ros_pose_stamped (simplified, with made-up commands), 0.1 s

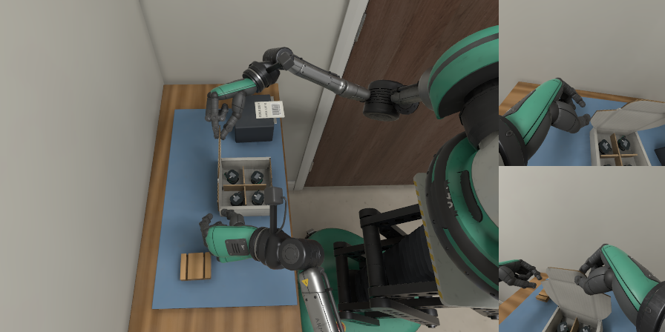R 522 -175 218, 15 81 -57, 93 8 36, 0, tips 16 40 123, 17 51 125, 7 44 68, -10 40 61, -21 40 55. L 512 -3 165, 29 -69 -67, -92 -38 0, 7, tips 15 -31 124, 15 -63 125, 7 -43 74, -10 -41 66, -22 -39 60. Base. Camera 437 240 799, 2 -50 -87, -100 -6 1
right_pose: {position: {x: 0.5216, y: -0.1754, z: 0.2176}, orientation: {x: -0.539, y: -0.703, z: -0.415, w: 0.210}}
right_gripper: {position: 0.0000}
right_thumb: {thumb_x: 0.0159, thumb_y: 0.0399, thumb_z: 0.1234}
right_index: {index_x: 0.0166, index_y: 0.0515, index_z: 0.1253}
right_middle: {middle_x: 0.0065, middle_y: 0.0435, middle_z: 0.0679}
right_ring: {ring_x: -0.0098, ring_y: 0.0401, ring_z: 0.0606}
right_little: {little_x: -0.0211, little_y: 0.0396, little_z: 0.0549}
left_pose: {position: {x: 0.5120, y: -0.0025, z: 0.1646}, orientation: {x: 0.760, y: -0.507, z: 0.338, w: 0.225}}
left_gripper: {position: 0.0073}
left_thumb: {thumb_x: 0.0148, thumb_y: -0.0307, thumb_z: 0.1239}
left_index: {index_x: 0.0152, index_y: -0.0627, index_z: 0.1253}
left_middle: {middle_x: 0.0066, middle_y: -0.0434, middle_z: 0.0744}
left_ring: {ring_x: -0.0099, ring_y: -0.0406, ring_z: 0.0660}
left_little: {little_x: -0.0215, little_y: -0.0394, little_z: 0.0597}
base: {forward: 0.0000, left: 0.0000, turn_left: 0.000}

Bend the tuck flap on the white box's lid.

right_pose: {position: {x: 0.5168, y: -0.1765, z: 0.2177}, orientation: {x: -0.509, y: -0.713, z: -0.453, w: 0.166}}
right_thumb: {thumb_x: 0.0189, thumb_y: 0.0699, thumb_z: 0.1084}
right_index: {index_x: 0.0237, index_y: 0.0201, index_z: 0.1066}
right_middle: {middle_x: 0.0065, middle_y: 0.0435, middle_z: 0.0649}
right_ring: {ring_x: -0.0098, ring_y: 0.0411, ring_z: 0.0576}
right_little: {little_x: -0.0211, little_y: 0.0406, little_z: 0.0529}
left_gripper: {position: 0.0074}
left_thumb: {thumb_x: 0.0151, thumb_y: -0.0310, thumb_z: 0.1237}
left_index: {index_x: 0.0147, index_y: -0.0621, index_z: 0.1248}
left_middle: {middle_x: 0.0065, middle_y: -0.0437, middle_z: 0.0736}
left_ring: {ring_x: -0.0100, ring_y: -0.0399, ring_z: 0.0663}
left_little: {little_x: -0.0210, little_y: -0.0389, little_z: 0.0599}
base: {forward: 0.0000, left: -0.0001, turn_left: 0.000}
